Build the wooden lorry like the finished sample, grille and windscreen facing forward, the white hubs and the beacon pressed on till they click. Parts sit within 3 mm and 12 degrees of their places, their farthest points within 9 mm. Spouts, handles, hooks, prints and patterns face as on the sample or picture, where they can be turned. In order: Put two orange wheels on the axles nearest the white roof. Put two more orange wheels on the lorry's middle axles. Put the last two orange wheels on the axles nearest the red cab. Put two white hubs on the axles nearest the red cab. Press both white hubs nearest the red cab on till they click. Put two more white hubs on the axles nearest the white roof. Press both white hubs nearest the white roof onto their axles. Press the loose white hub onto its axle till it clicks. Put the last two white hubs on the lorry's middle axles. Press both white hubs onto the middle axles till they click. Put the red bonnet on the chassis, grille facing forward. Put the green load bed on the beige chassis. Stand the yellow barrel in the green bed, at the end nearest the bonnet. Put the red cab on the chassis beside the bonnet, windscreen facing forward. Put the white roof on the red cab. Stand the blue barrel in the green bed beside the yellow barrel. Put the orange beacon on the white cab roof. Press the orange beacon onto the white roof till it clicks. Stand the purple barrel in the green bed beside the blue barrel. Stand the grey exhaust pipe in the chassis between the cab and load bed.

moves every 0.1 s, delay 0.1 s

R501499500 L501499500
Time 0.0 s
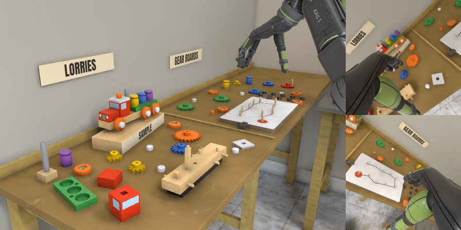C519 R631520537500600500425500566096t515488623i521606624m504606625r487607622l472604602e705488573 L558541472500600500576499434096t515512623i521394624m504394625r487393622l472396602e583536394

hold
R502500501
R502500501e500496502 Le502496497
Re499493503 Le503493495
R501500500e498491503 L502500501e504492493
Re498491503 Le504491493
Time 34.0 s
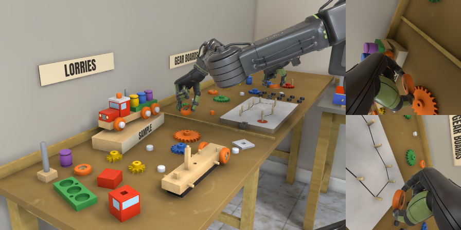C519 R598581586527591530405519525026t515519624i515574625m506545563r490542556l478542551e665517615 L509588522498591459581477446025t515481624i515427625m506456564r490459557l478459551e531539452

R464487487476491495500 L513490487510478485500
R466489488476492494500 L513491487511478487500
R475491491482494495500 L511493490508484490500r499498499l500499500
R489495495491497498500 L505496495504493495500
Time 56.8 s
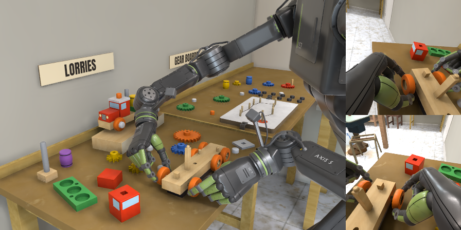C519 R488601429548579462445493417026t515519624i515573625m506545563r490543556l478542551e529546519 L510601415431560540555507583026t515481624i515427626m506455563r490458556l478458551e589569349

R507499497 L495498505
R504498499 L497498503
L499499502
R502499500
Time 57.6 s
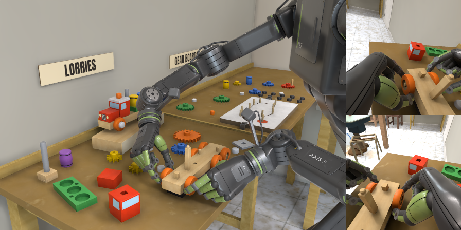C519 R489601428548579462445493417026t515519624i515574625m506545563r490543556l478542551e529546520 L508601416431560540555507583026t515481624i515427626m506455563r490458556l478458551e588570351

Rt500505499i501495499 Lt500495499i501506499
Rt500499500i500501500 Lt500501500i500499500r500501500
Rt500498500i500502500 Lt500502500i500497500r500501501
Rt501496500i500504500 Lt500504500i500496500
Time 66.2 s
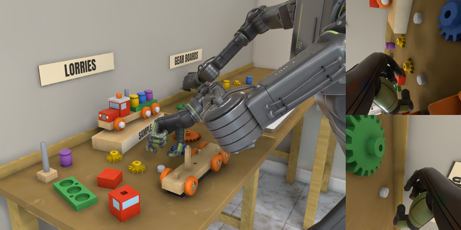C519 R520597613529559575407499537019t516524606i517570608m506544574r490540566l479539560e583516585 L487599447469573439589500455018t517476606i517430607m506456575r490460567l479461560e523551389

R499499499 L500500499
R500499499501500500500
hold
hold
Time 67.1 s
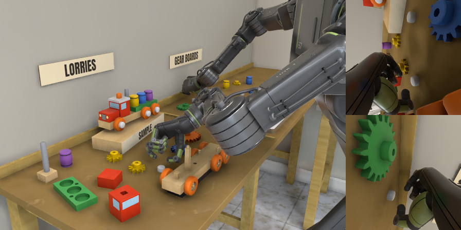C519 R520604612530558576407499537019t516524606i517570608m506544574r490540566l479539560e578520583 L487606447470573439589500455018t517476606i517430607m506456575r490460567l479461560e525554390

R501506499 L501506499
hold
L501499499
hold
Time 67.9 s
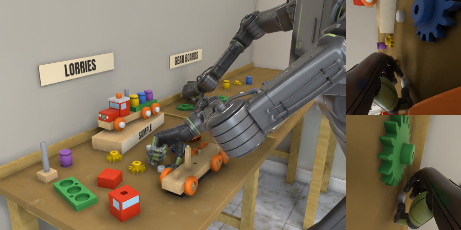C519 R520607612530558576407499537012t517528606i517565608m506544574r490540566l479539560e577521583 L487609447470573438589500455011t517472606i518435608m506456575r490460567l479461560e525555391

Rt500501500i500495500 Lt500499500i500505500
Rt500502500i500495500 Lt500498500i500505500
Rt500503500i500495500 Lt500501500i500501500
Rt500500499i500499499 Lt500498499i500502499m500500498r500500498l500500498
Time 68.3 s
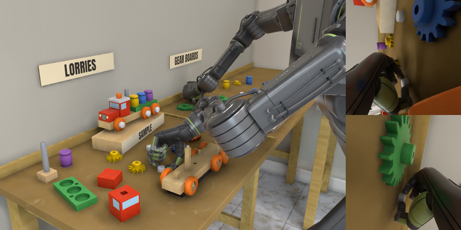C519 R520607612529558576407499537008t517529607i518561609m506544574r490540566l479539560e577521583 L487609447470573438589500455009t517471607i518439608m506456575r490460567l479461560e526555391

Rt501502498i501497497m500500498r500500498l500500499 Lt501497498i501503498m500500497r500500497
Rt501504498i501495497m500500497r500500497l501500497 Lt501495498i501505498m500500497l501500497
R501497499i501495498m500500497r500500497 L501498499m500500497r500500497
R500490499t500504498m500500497r500500497l501501497 L501493499t500498499i501504498m500500497r500500497l501499497
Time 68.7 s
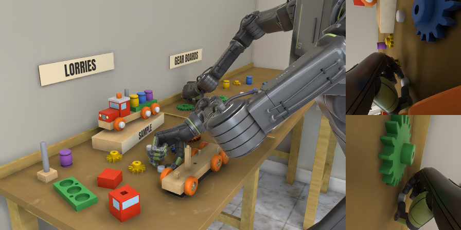C519 R520607612529558576407499537008t518530607i518562608m506544572r490540564l479539557e577521583 L487608447470573438589500455008t518470606i518438608m506456571r490460563l479461557e525555391

R500482497499499500500i501494497m500500497r500500497l501500497 L500486499m500500497r500500497
R498479482495496501500m500500497r500500497l500500498 L501477499501499499500t499499499i500504498m500500497r500499498l500499498
R495480464491492503500m500500497r500500497l500500498 L502469498503498499500
R492483451488489504500 L504461494505495498500e492487494
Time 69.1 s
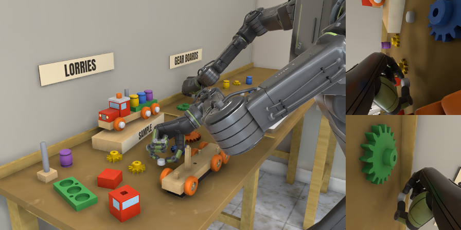C519 R518600604523564573405500531008t518530607i518562608m506544568r490540560l479539555e583517585 L487599447471574440590500456008t518470607i518438608m506456567r491459560l479459554e524552389

R491487446487488504500m500500497r500501497l500501498 L506456490507492496500e492486492
R490489444486488504500 L509455485509490494500e495489488
R490492443486488503500m500500497r500501498l500501498 L512459481512487493500t500498498m500500501e497489484
R490493443486488502500 L515465478514485494500t500497498i501505498m500499500r499499499e490473478
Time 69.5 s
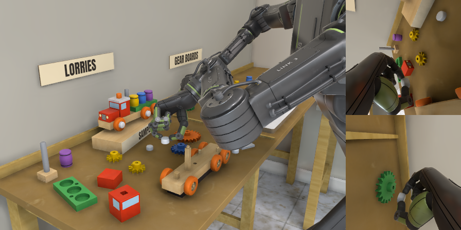C519 R513596580507579561401499513008t518530607i518562608m506544565r490541558l479540552e585515586 L492581441486584448595497470008t518470607i518438608m506456567r491459560l479459554e521547383

R490493443485487501500 L517472475514484494500m500500499l500500499e488464473
R490494443485487500500m500501499r499501499l500501499 L517480473515484495500m500500498r499499498e496472469
R490495444485488500500 L517487474516484496500t499496498i501506497m500500497r500499498l500499498e505485467
R490495444486488500500 L517493475516484496500r500499498e510490467
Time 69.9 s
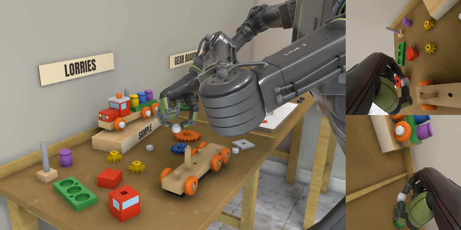C519 R508595554497590542400499494008t518530607i518562608m506545563r490542556l478542551e581515585 L499573431502595467600495493008t518470607i518438608m506456565r490458558l478459553e520535369

R490495444486487499500 L516498476515484497500m500499498r500499498l500499498e513491466
R489496444485487498500 L515503477515484498500t500497498e518496466
R489497444485488497500 L514506479516484499500t500499499i501504498m500500501l500501500
R489497444486488497500e471503490 L513509481516484500500m500501502r500501502l501501502
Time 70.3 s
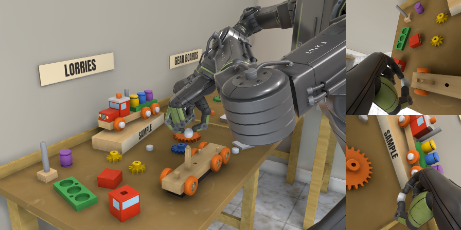C519 R503594529493598521403499475008t518530607i518562608m506545563r490542556l478542551e572517582 L506574423510599492598491515008t518470607i518438608m506455564r490457557l478458551e528534354

R488497444486488496500 L512512482516484501500t499499499m500501503
R488498445486487495500 L510514484515484502500r500501503l501501502
R488498445487487495500 L509515486515483503500
R489499445487488495500e464504478 L508516489515483504500
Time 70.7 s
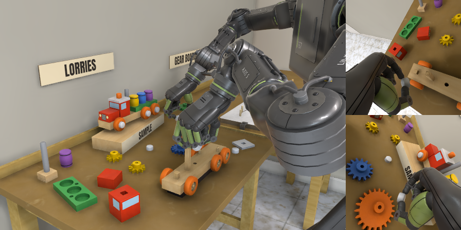C519 R497593504499600500410499457008t518530607i518562608m506545563r490542556l478542551e558519576 L511580417506598518592488537008t518470607i518438608m506456567r490458560l479460554e541537342

R488499444487488494500e463501476 L507516491515484505500
R488500444487487493500e462499472 L506516492514484505500
R488500445488487493500 L505517493514484506500
R488501446489488492500 L505517495513484507500m500500501l500500501
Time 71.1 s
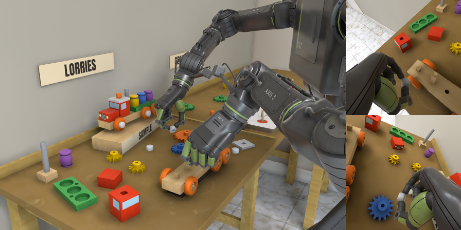C519 R492594478511598482420498440008t518530607i518562608m506545563r490542556l478542551e541519563 L512587414491592539582485556008t518470607i518438608m506456567r490459560l479460554e553540335

R488501446489488492500 L505516496513484508500
R488502446489488491500 L504516498513483508500
R488503445489488491500 L504516498512483509500e514513501
R489504443489488490500 L504515499511483510500e512515504
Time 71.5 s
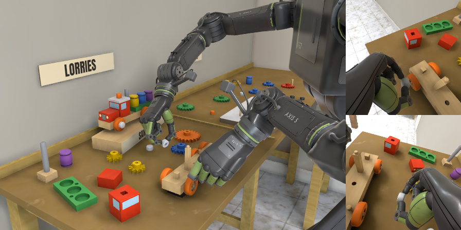C519 R487595453529591470432498427008t518530607i518562608m506545563r490542556l478542551e529526544 L513594413469581550568482571008t518470607i518438608m506456568r490458560l478460555e561545334

R490507444490488490500 L503515501511484510500
R495513453492490492500 L501517502509486508500e515523510
R500520465494492494500 L498518503506490506500e515523512
R502515482497496497500 L499512503503495504500e510514508
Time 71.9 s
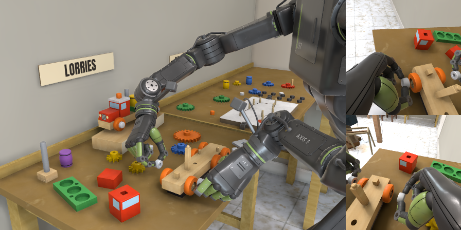C519 R485601432546582466444497417008t518530607i518562608m506545563r490542556l478542551e526541520 L512601414449569552554479581008t518470607i518438608m506456568r490458560l478460555e568554338

R502505495499499499500
hold
R500499502
hold
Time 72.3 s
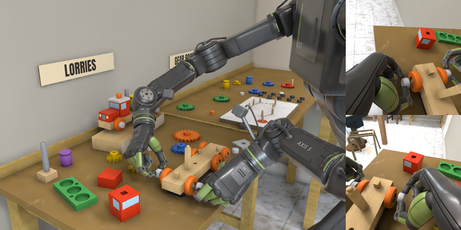C519 R486602430548581465445497417008t518530607i518562608m506545563r490542556l478542551e526542517 L512603414448567552554479582008t518470607i518438608m506456568r490458560l478460555e569555339

hold
hold
R502499502t498503497r500501499
R502499503 L500499502500499500500
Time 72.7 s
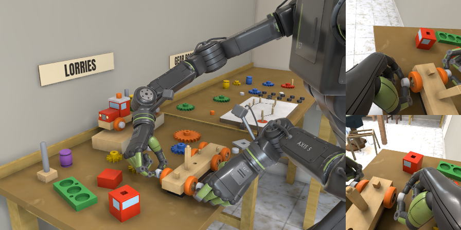C519 R486602430547581466445497417008t518530607i518562608m506545563r490542556l478542551e526542517 L512603414448568552554479582008t518470607i518438608m506456568r490458560l478460555e569555339

hold
hold
hold
R504500499 L500500501500501501500
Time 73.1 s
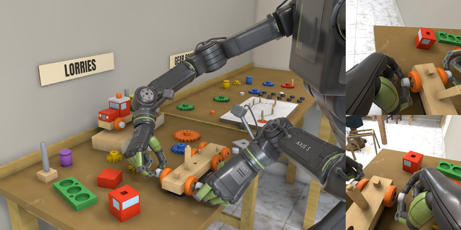C519 R486602431547581466445497417008t517530606i518562608m506545563r490543556l478542551e526542518 L512603414447568552553479582008t518470607i518438608m506456568r490458560l478460555e569556339

R506502498 L498501502501501502500e506503501
R506501498500501501500 L497501503e507506502
R505499498 L498500503e505506503
R504499499500500500500 L498499503e504505503
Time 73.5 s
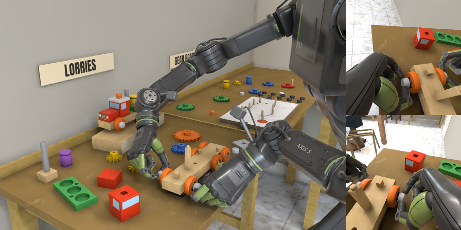C519 R488603429546581465444497417008t517530606i518562608m506545563r490543556l478542551e527543519 L510603415447566553554479581008t518470607i518438608m506456568r490458560l478460555e571557340

R503499499 L498499503e504504503
R504499499 L498499503e504504503
R504499499 L498499502e504504503
R503499500
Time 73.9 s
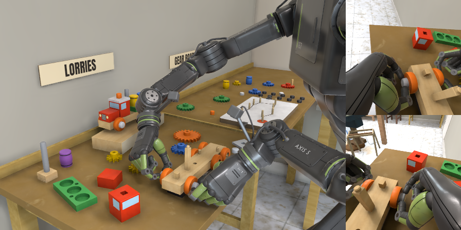C519 R489603429547581465444497417008t517530606i518562608m506545563r490543556l478542551e527543519 L509603416447566553554479581008t517470607i518438608m506456568r490458560l478460555e573559341

hold
hold
hold
Rt500501499i501497498 Li500502499
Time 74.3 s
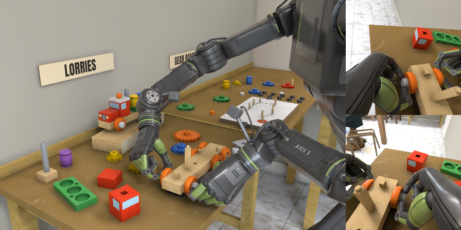C519 R489603429547581465444497417008t517530606i518562608m506545563r490543556l478542551e527543519 L509603416447566553554479581008t517470607i518438608m506456568r490458560l478460555e573559341

Rt501500500i500499500 Lt501500500i500501500
Rt500498500i500502500 Lt500502500i500498500
Rt499495501i499504500 Lt500505500i500496500
Rt499495500i499505500 Lt499506501i499495500
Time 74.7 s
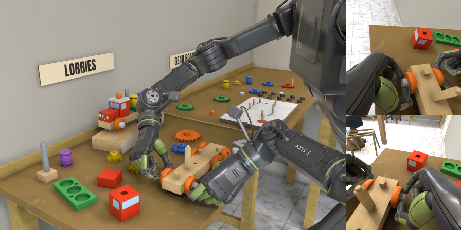C519 R489603429547581465444497417011t516528606i518564608m506545563r490543556l478542551e527543519 L509603416447566553554479581011t517472607i518436608m506456568r490458560l478460555e573559341

Rt500496500 Lt500503500
Ri500503500 Li500497500
Rt500501500 Li500499500
R498500503t500501500i500501500 L503500501t500499500
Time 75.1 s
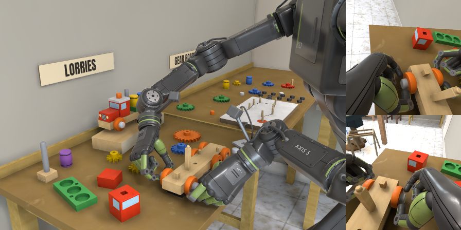C519 R489603428547581465444497417017t516525606i517568608m506545563r490543556l478542551e527543519 L509603416447566553554479581016t517475607i517432608m506456568r490458560l478460555e573559341

R495502506 L508501499e508501499
R495502508500498500500m500499504r500499504l500499503 L511501500500501501500i500499500m500500502r500500502l500500502e512501498
R499501509500496501500t501500500m500498507r500499503 L510499503500503501500m500500504r500501503l500501502e511501498
R503499510500495501500m500498507r500498506l501498506 L508497506501505501500m500500505r500502503l501501503e507500498
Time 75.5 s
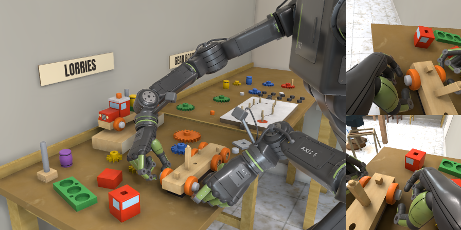C519 R487604431548582467447497415016t516526606i517569608m506543567r490542558l478541553e527543518 L512604416447566554556479580016t517475607i517432608m506456570r490459562l478460556e577560341

R506499512500494500500m500500506r500499504 L508496509501506501500m500500504r500501503e503499498
R506499509500494500500m500501504l500500503 L506497509500505501500
R505500505m500501503r500500502l500500502 L503498506i500501500r500500502l500500502
R505500501i500500499r500500502 L499499504m500500501
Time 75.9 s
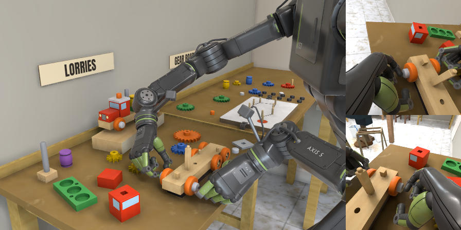C519 R489604435550582471453497412016t517525606i517569608m506544573r490541563l478540557e527543519 L514603419450565558561479576016t517475607i517432608m506456573r490460565l479461559e578560340

R506500499500499500500r500500502l501499502 L497499504r500500501l500500501
R507500497r500500502l501500501 L495500505
R509500495 L493500506i500499500
R512500493i500500501 L492499507501501501500
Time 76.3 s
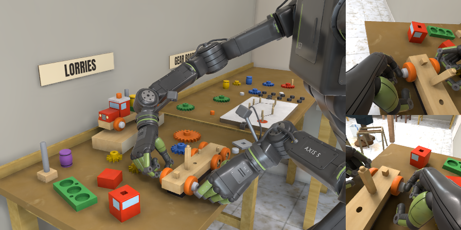C519 R490605435549582471453497412015t517525606i517568606m506544574r490541565l479539559e528544520 L513604420450565557561479577014t517474607i518434606m506456574r490460566l479461560e577561342

R515500491i500500502 L491499509i499498502
R517501490 L489499510i499497504
R519502488i499502503 L488498511
R521503487i499503504 L487498512i498495507
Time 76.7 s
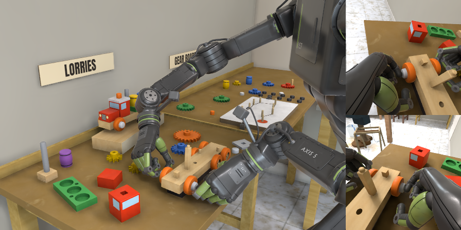C519 R490605435548582469450496413014t517526606i518566605m506544574r490541565l479539559e528544521 L512604420449565556560479578014t517474607i518435603m506456574r490460566l479461560e577562343

Ri499503505 Li498494508
R521502487i499504506 Li498493509
Li498491510
Ri499505506
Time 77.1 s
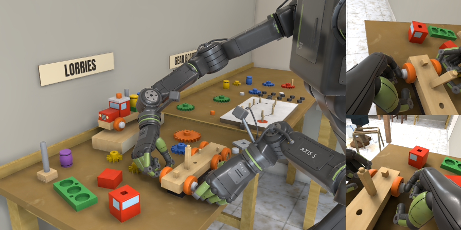C519 R490605435547582469450496414014t517526606i518566605m506544574r490541565l479539559e528544522 L512604420449565556559479578013t517474607i518436603m506456574r490460566l479461560e577563343

R517502489i499505506 L493496509i497489511
R510500494i498506507 L500495504
R505499497 L503495501
R502498499i499506505 L504497499i498491506
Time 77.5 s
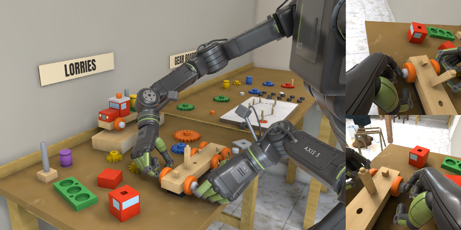C519 R490604435549581470452496412015t517526606i517567609m506544574r490541565l479539559e528544520 L514603420449564557560479577015t517474607i517431610m506456574r490460566l479461560e578561342

R499499500 L505499498
R496500502 L507500496i499496501e500492493
R496499504i500501499 L507499496i501502497
Ri501497496 Li501506495
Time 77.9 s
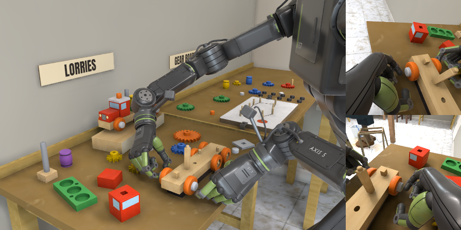C519 R488604436550581471454497411018t517525606i516573612m506544574r490541565l479539559e527544518 L516603418450564558562479576019t517475607i516426613m506456574r490460566l479461560e579559339

Ri501496496 Li501506495
Li501504497
R500499501i500498499
L501499500
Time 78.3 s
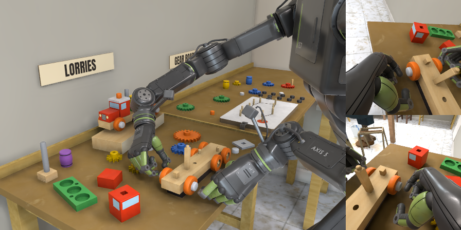C519 R488604436550582471454497411016t517526606i517569608m506544574r490541565l479539559e527544518 L516603418450564558562479576015t517474607i517432608m506456574r490460566l479461560e579558339

hold
R499496502500501500500t500498500i500502500 L501496499499501499500t500502500i500498500
R496490505500502500500 L502489497498502498500
R494484514500505500500 L495478496495505496500
